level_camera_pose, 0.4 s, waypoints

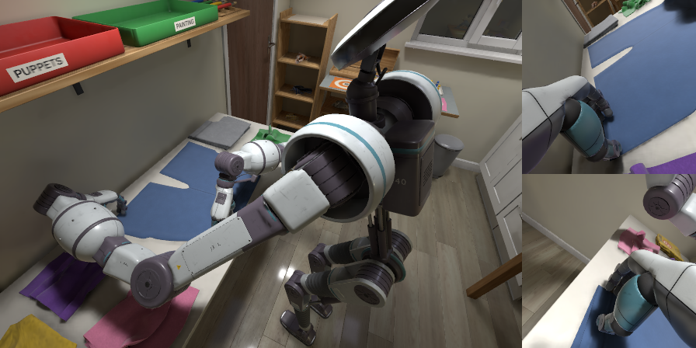R -111 811 565, 0 100 0, -33 0 -94, 50, tips 21 23 153, 30 93 154, 6 93 154. L -554 817 601, 1 100 0, -29 0 -96, 50, tips 21 -23 153, 30 -93 154, 6 -94 154. Base. Camera 1649, 3 68 73, 100 -4 0
R472703391500600500467500406050t500500500i500500500m500500500 L362704400501600500471500404050t500500500i500500500m500500500 B500500500

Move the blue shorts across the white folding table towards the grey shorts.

R472707391500600500467500406051t500499500m500501500 L362708400501600500471500404050m499500500
